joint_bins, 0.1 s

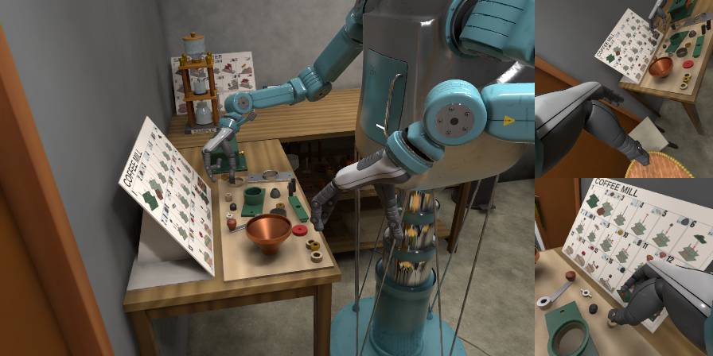R joints 28 35 -32 87 60 -51 9, 504 -180 97, -12 41 -91, 96 29 1, 26, tips 15 19 125, 15 75 126, 6 44 74. L joints 117 111 -125 138 74 -50 0, 309 350 241, 0 0 -100, -86 50 0, 96, tips 15 12 123, 21 -106 124, 4 -106 125. Torso joints 389. Base. Camera 512 821 588, -12 -88 -46, -99 16 -5

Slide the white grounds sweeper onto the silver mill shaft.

132 117 122 115 128 132 119 69 128 128 128 128 128 128 128 128 128 128 128 128 128 128 128 128 255 128 128 128 128 128 128 128 128 128 128 128 128 128
